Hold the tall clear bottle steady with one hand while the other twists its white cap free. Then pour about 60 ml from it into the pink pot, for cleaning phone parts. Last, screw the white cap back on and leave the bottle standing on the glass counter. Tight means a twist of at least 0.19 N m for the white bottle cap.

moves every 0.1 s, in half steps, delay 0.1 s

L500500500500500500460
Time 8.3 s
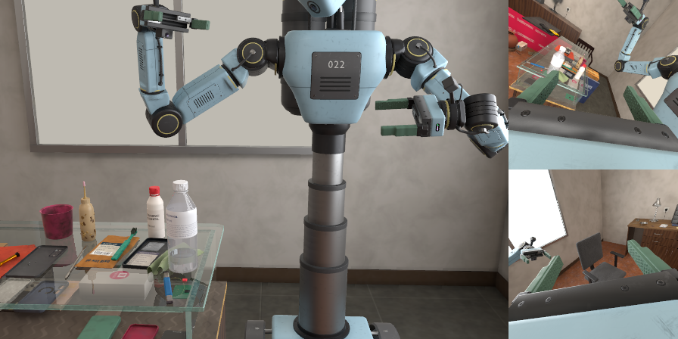C514 R460492551556508417418487444110e433558622 L571544533401507511508466594110e661565588

R501514497500504500500 L500500500481502503460
R502534492502508499500 L500500500449504506460
R503554486503512498500 L500500500423506509466
R504570481503516498500 L500500500406506512500
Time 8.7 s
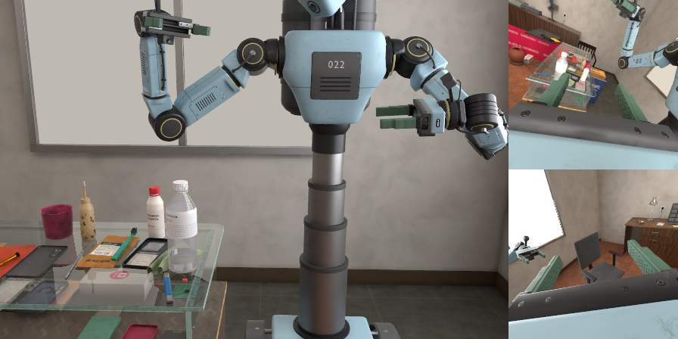C514 R461499549551509414415488448110e436564624 L571544533401507512512501599063e659567588

R506578480503518498500 L500500500399506512500
R506582480505518497500 L500500500394508512500
R504582481505518497500 L500500500394508512500
R503582479505518497500 L498500501395508514500
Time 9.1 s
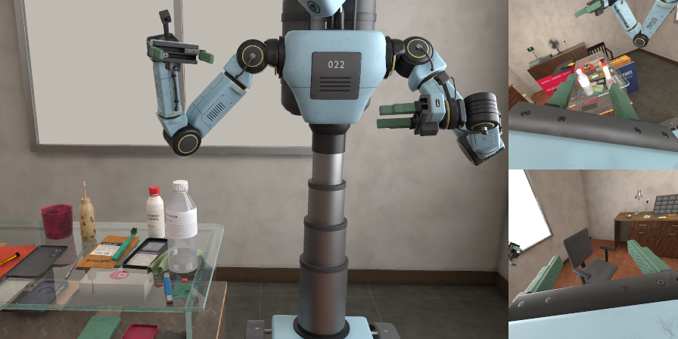C514 R462517544539510408409491460110e448577631 L571544533401507511513571569058e653571589

R503582479503518498500 L498500501394508512500
R503580479503518498500 L500500500394508512500
R504582481505518497500 L500500500394508512500
R503582482505518497500 L500500500394508512500
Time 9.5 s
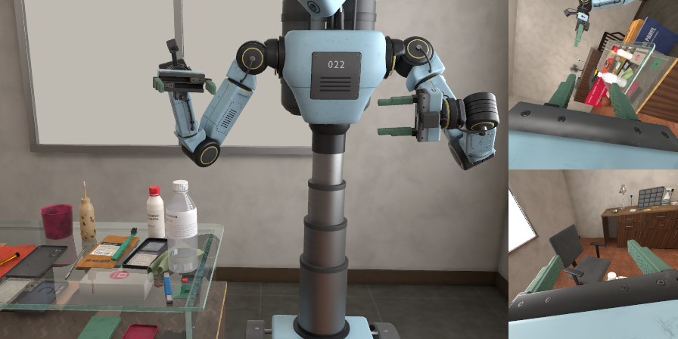C514 R463535540526512404404494473110e462586638 L571544533401507511507600496058e648575590

R502582480506518498500 L500500500394508512500
R502582480506518498500 L500500500395508514500
R502582480503518498500 L499500498395508514500
R502582480503518498500 L499500498394506512500
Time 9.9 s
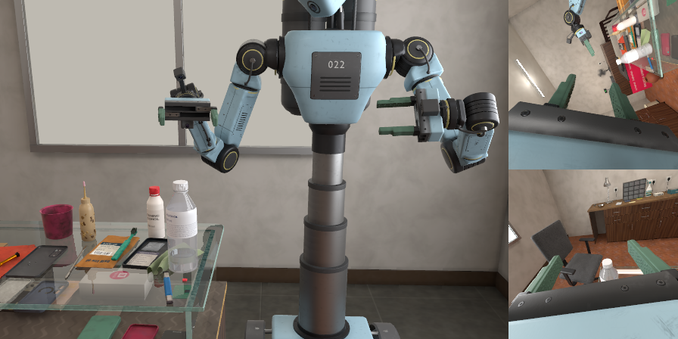C514 R463553536513515402401496486110e477592644 L571544533401507512496566425058e643577590

R501582478505518497500 L500500500393506514500
R501582478505518497500 L500500500394508512500
R501582478503516498500 L500500500394508512500
R499582479503516498500 L500500500394508512500
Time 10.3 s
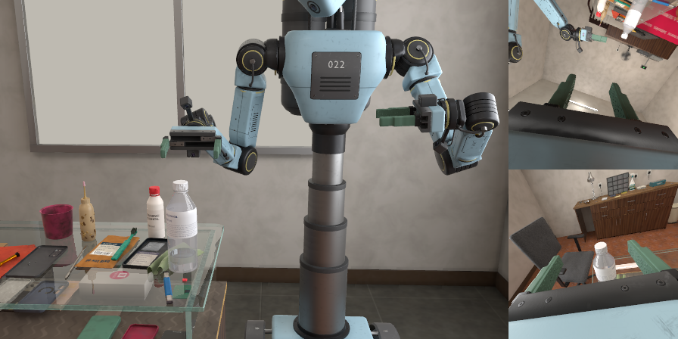C514 R463571531501518402400498499110e491595646 L571544533401507511488492401058e639579590

R497578481503516498500 L500500500394508512500
R498570482503514498500 L500500500394506512500
R498558485503510498500 L500500500403506512500
R497544488502508499500 L500500500415506511500
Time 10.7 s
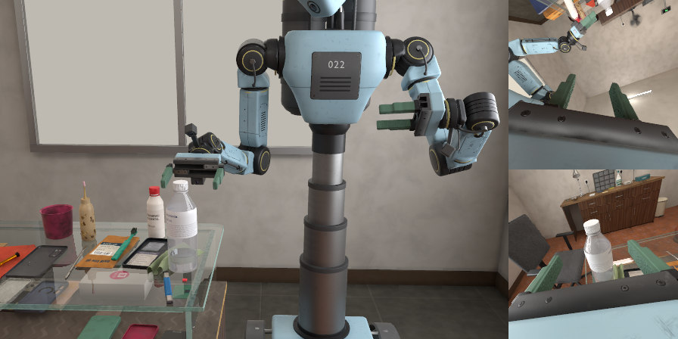C514 R463587527491520402400500509110e500595645 L571544533401507511487424437058e635580590

R497526492502506499500 L500500500443504508500
L500500500476502503500
hold
R500500500
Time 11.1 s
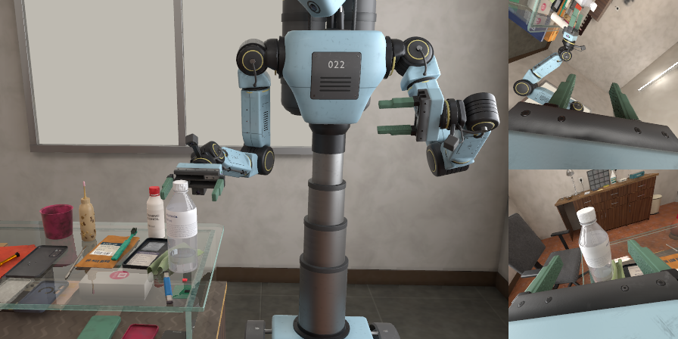C514 R463590526488521403401500512110e502595644 L571544533401507511489410459058e634580590

R500500500500500500480
R498512489 L489502505496500493500
R496528474 L471504511489502486500
R493542459 L454506517483502480500
R492550450 L445510521478504473500
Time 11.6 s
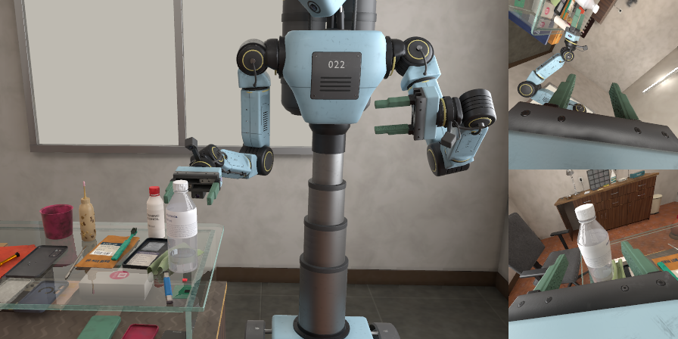C514 R462594522489521403401500512090e500595641 L567545535402514511482408464058e634579589

R492546443 L445510521476506470500
R493538440 L446510520476506470500
R493524448 L451512519478506473500
R496514460 L457510518482506476500
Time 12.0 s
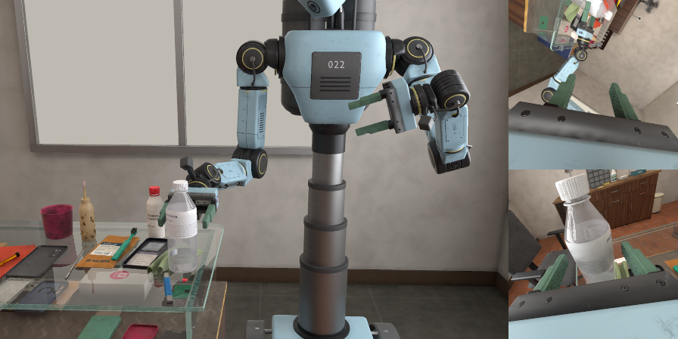C514 R461604510489521403401500512090e495595631 L554547539408537511461410481058e631575583

R497506476 L474506512488504484500
R499502491 L490502504
hold
hold
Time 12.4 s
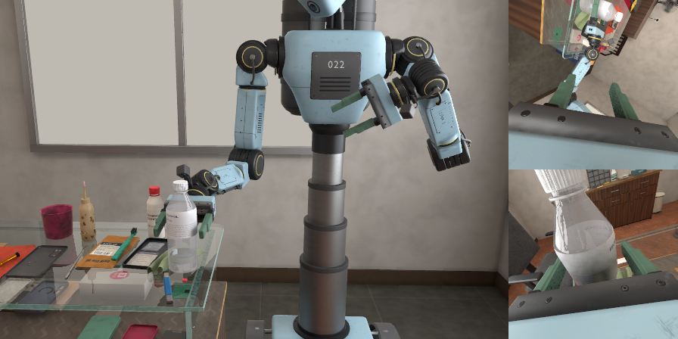C514 R460605505488521403401500512090e494595628 L549548541412547510452413488058e630573580

R500500500500500500495
hold
R500500500
R500500500500500500495
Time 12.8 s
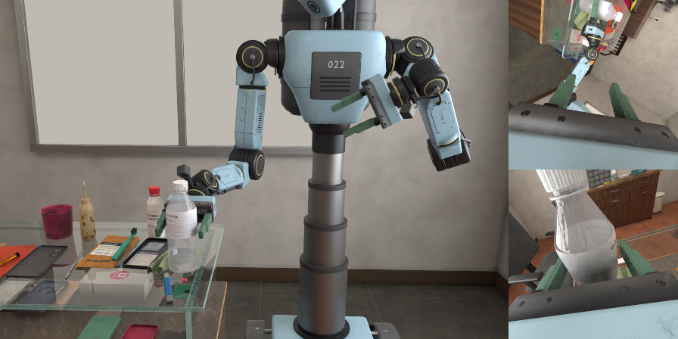C514 R460605505489521403401500512085e494595628 L549548541412547510453413488058e630573581

hold
R500500500500500500495
hold
R500500500500500500495
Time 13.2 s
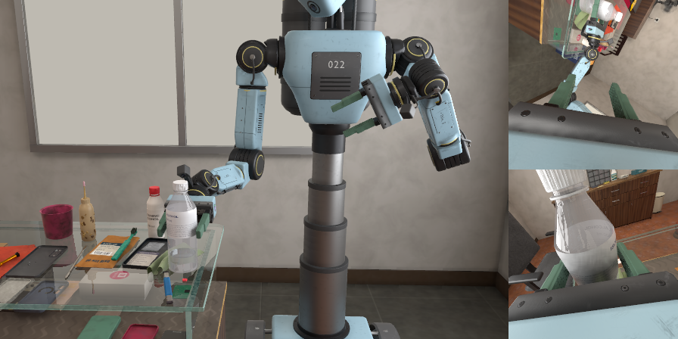C514 R460605505488521403401500512075e494595628 L549548541412546510453413488058e630573581

hold
R500500500500500500495
hold
R500500500500500500495
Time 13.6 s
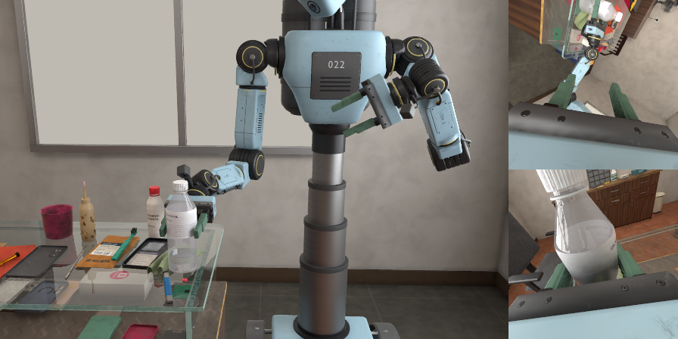C514 R460605505488521403401500512066e494595628 L549548541412546510453413488058e630573581

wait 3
R500500500500500500495
hold
hold
R498482501500500500504
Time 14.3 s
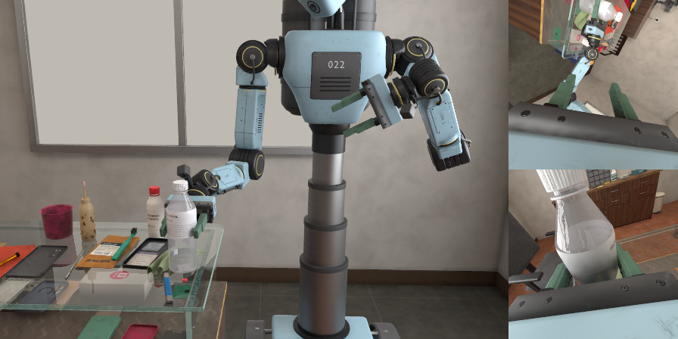C514 R460605505488521403401500512064e494595628 L550548541412546510453413488058e630573581

R498462501
R500456500
R502462499
R500478500
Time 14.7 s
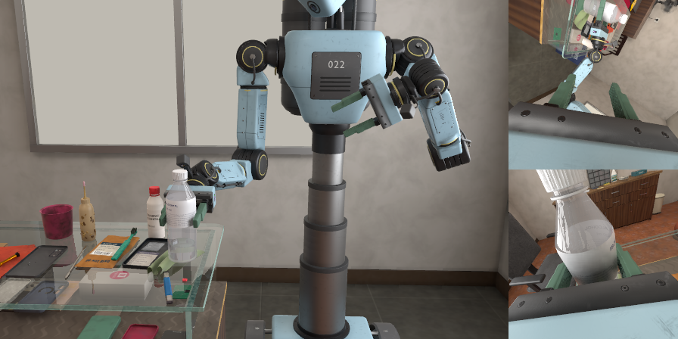C514 R460597505488521403401500512064e497595626 L550548541412546510453413488058e630573581

R500492500
hold
hold
R516498511499494498500 L487504506495504492500
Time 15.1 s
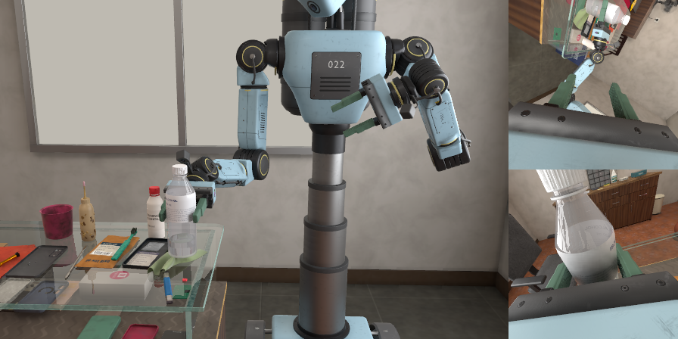C514 R460596505488521403401500512064e498594626 L549548541412546510453413488058e630573581

R532498525499488498500 L471508511488506481500
R543498534498484501500 L463512516482508476500
R555500538498482501500 L461512517481512474500
R563500543500480500500 L460514516482512471500e464470469
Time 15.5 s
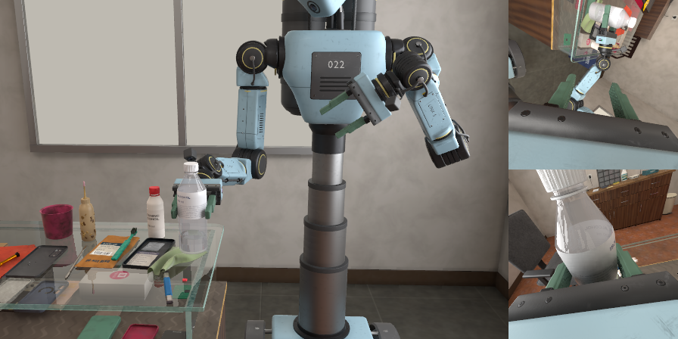C514 R469596512499520402400500501063e496595635 L542551544422561509438421502058e626568575

R564500545500478500500 L460514516482512471500
R562500546499478498500 L460514516483514473500
R564500545499478498500 L465514515483516473500e473452465
R564500545500478500500 L466514514485516472500e476444463
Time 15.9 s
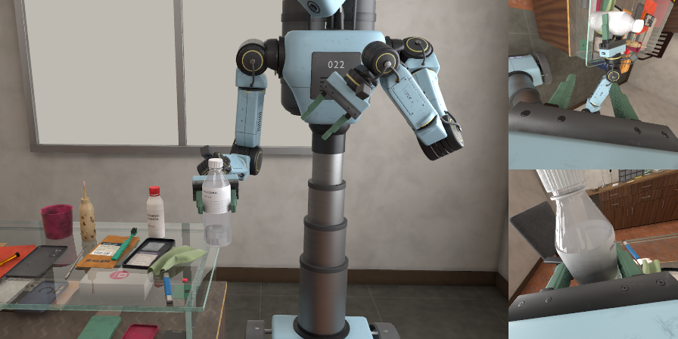C514 R483596522515520403401501485063e492595648 L533554548438578507424438519058e619560568

R564502545500478500500 L468516513486516471500e470446467
R561502544500478500500 L469516515486516471500e466446472
R562502546500478500500 L469514515486516471500e464440473
R564502545500478500500 L473514513487518473500e463436476
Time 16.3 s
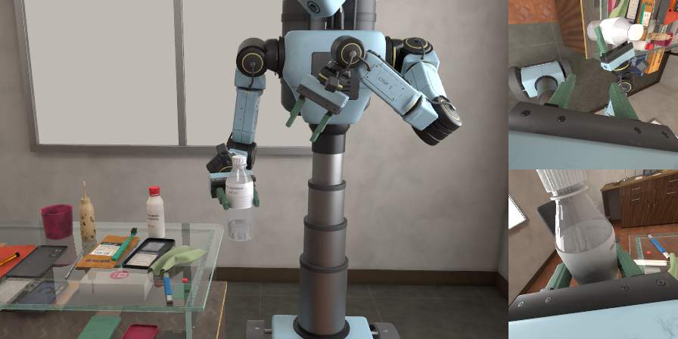C514 R497596533531520407405501469063e488592658 L526557551458590505416459534058e611547561

R564502545498478501500 L474516512489518471500e461434480
R562502546498478501500 L476516511491518470500e455436486
R560504547500480500500 L476516511491520470500e450438492
R554504541500482500500 L478514509493520471500e448438497
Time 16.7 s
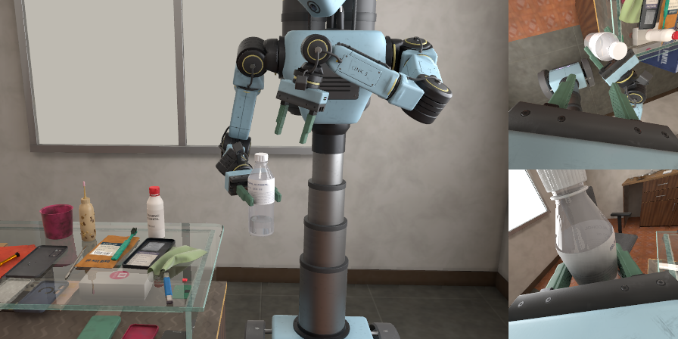C514 R511597543545520413411500454063e484589665 L521561553480598502415481549058e602533558

R547502534500484500500 L480514510495518473500e447444503
R536502527500486500500 L484514508497516476500e454448506
R527502521500490500500 L487510506497514481500e462458507
R515500512 L492504503e477478505
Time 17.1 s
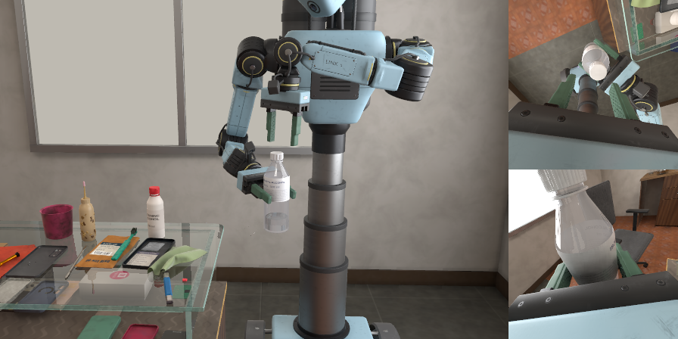C514 R519598549553520418416500446063e481587668 L517564555499600501420499560058e591522559

R505500504500498500500 L498502501499502498500
L502500499
hold
L500502500500500500490
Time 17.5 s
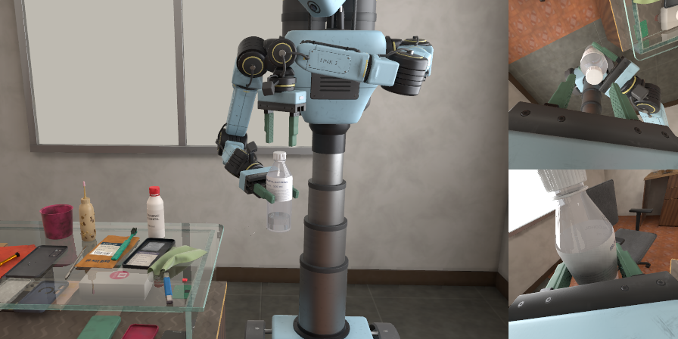C514 R520598550554520418417500445063e481587669 L517564555500600500420500560058e591521559

L500520500499500498500
L501536497496500498500
L499538498
L500530500
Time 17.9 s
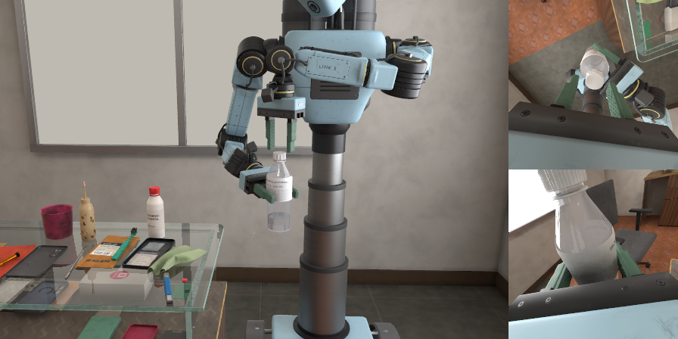C514 R520598550554520418417500445063e481587669 L517570555501600498420502561048e590524559

L501516502
hold
L500500500
hold
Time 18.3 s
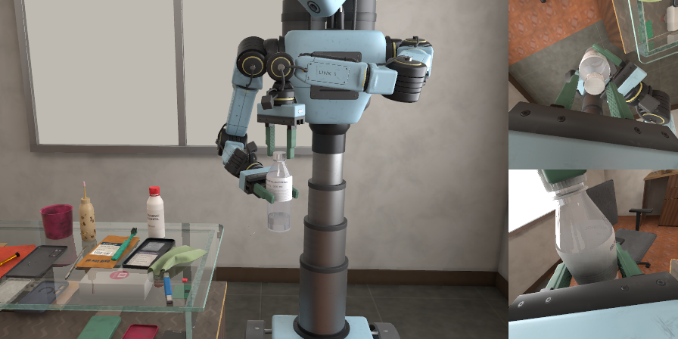C514 R520598550554520418417500445063e481587668 L517572555501600498420502561048e591525559

hold
L499500498
L496502498502500499500
hold
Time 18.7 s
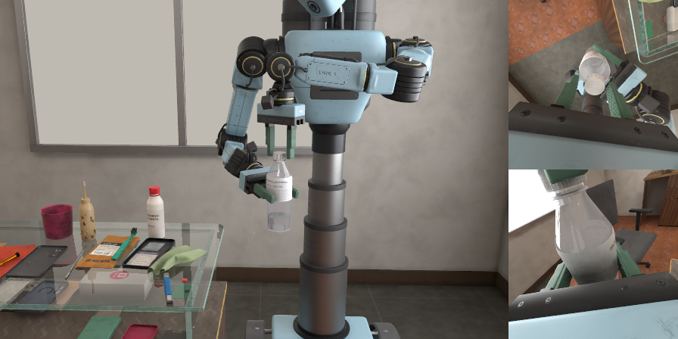C514 R520598550554520418417500445063e481587669 L516572554501600499420501560048e590525560

hold
hold
L501500502500500500493
L500500500
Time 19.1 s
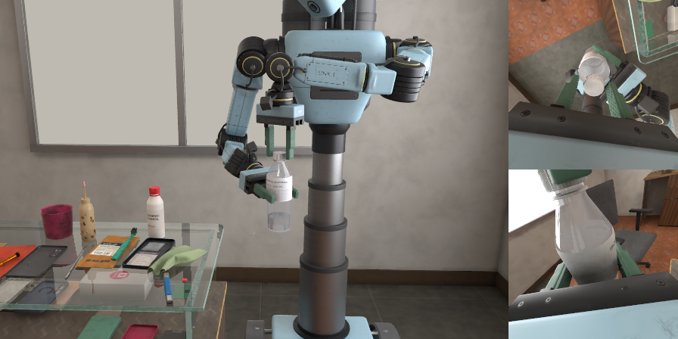C514 R520598550554520418417500445063e481587669 L516572554501600499420501560048e590525560

hold
L500500500500500500493
hold
L500500500500500500493
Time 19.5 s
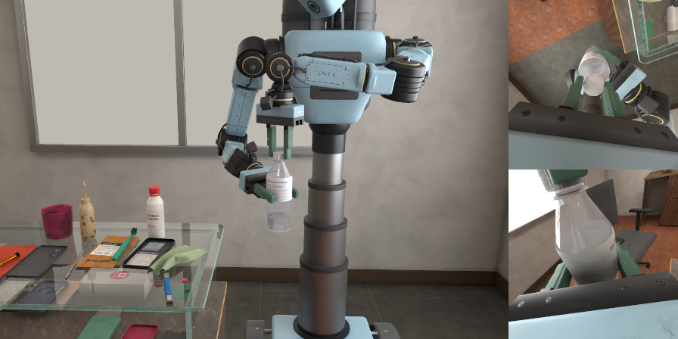C514 R520598550554520418417500445063e481587668 L516572554501600499420501560034e590525560

hold
hold
hold
L500500500500500500493
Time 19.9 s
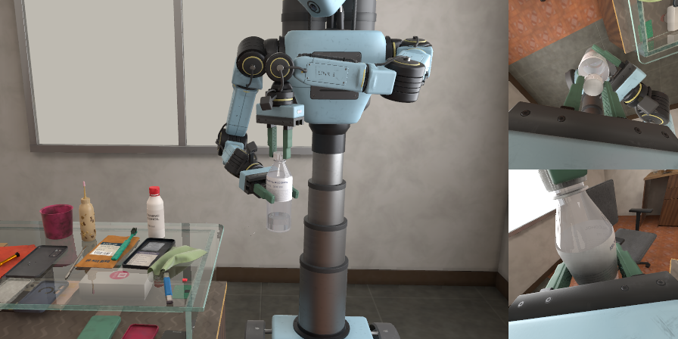C514 R520598550554520418417500445064e481587668 L516572554501600499420501560031e590525560

L500500500500500500504
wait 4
L500500500500468500500
L500500500498434501500
L500500500498412501500
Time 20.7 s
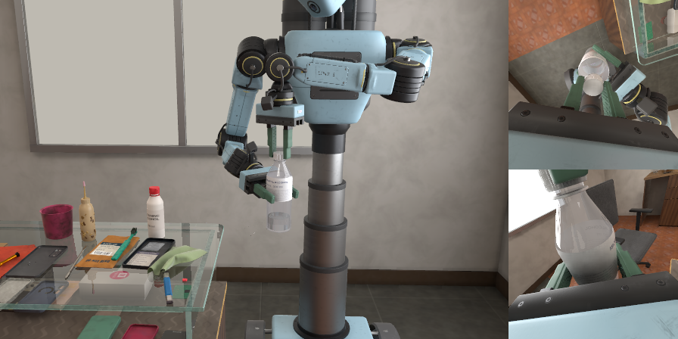C514 R520598550555520419417500444063e480587668 L516572554501600499412501547031e590526560

R500500500502504499500 L500498500498398501500
L500498500498394501500e501488497
R500500500 L500500500497394499500e502480496
L500498500498394501500
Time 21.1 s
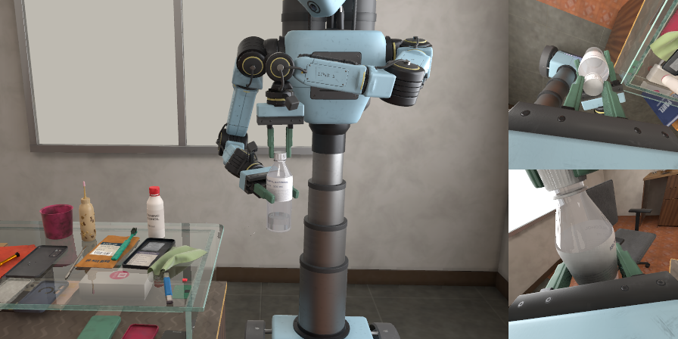C514 R520598550554520418416500445064e482587669 L516572554501600500401501484031e590526560

L500498500498394501500
L500500500497392499500
L500500500497392499500e500496500
L500500500496394500500e502482496
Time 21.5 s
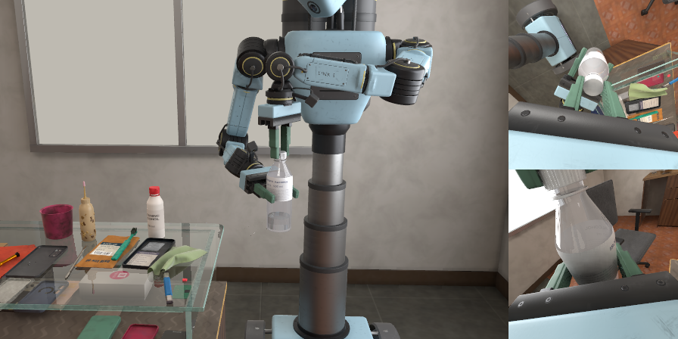C514 R520598549554520418416500445063e482588669 L516572554501600500443501418031e589527560

L502498499496394500500
L502498499497392499500
L502498499497394499500
L502498499497394499500e503490498
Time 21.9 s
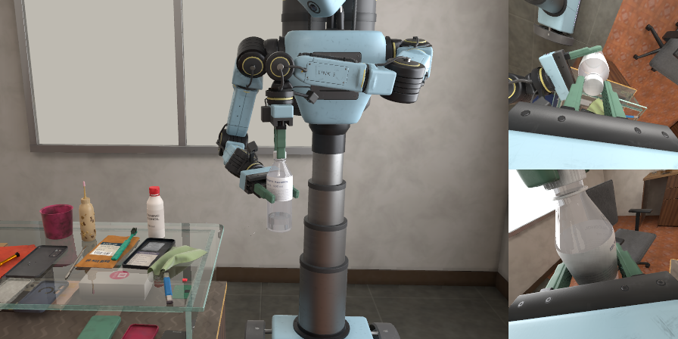C514 R520598549554520418416500445063e482587668 L516572555501600500530500405031e590527560

L502500499497394499500e502480496
L502498499496394498500
L502498499496394498500
L502498499499392498500
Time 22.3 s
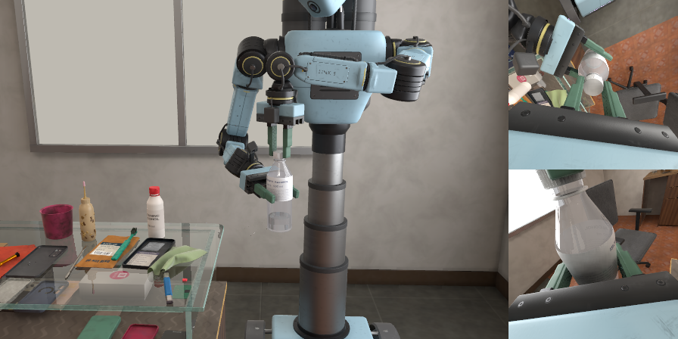C514 R520598549554520418416501445064e482587668 L516572554500600499589499455031e590526560

L502498499499392498500e498500501
L502498499499394498500e501482497
L503498501498394497500
L503498501499394498500e500498500
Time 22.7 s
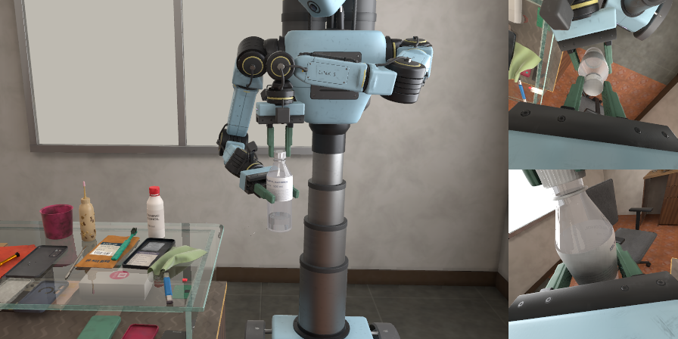C514 R520598549554521418416501445064e482587668 L516572554500600499594500534031e590525560

L503498501499396498500
L503498501501408497500
L501496502501424497500
L500484500499456498500
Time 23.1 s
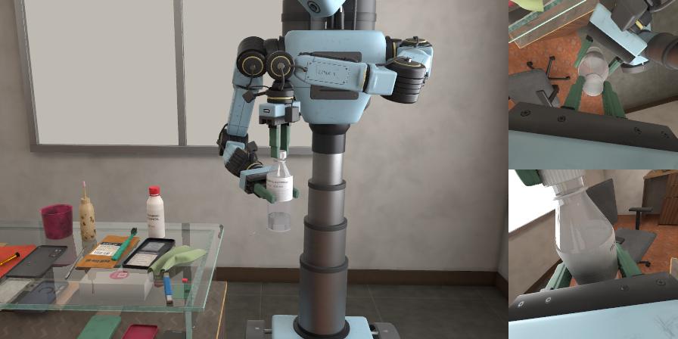C514 R520598549554521418416500445064e482587669 L516571554501600500548500588031e589526560

L500474500500484500500
L500472500e498476497
L500474500e502472496
Le501480497
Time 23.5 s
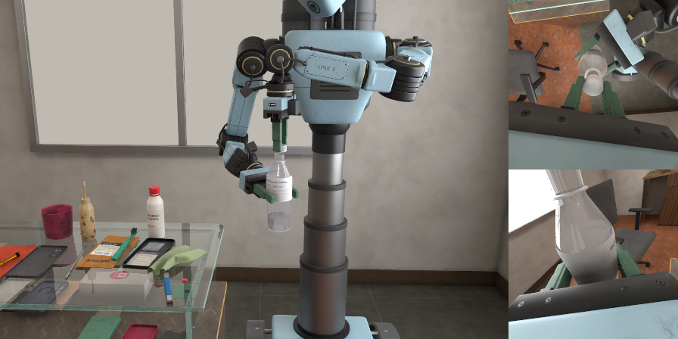C514 R520598549554520418416501445064e482587669 L516566554501600500536500593031e589522560

L498496501
R500500500500498500500 L500500500
hold
hold
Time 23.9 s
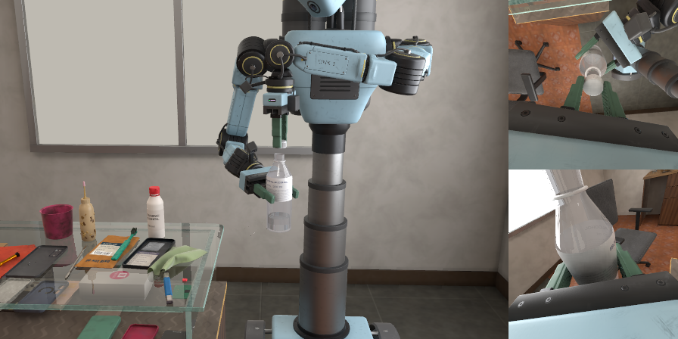C514 R520598549554521419417501445063e481587668 L516565554501600500536500593031e589521559

R473498517500504500500
R441500535500510500500e474472545
R416500546499514498500e463458557
R405500548501514497500e459452559
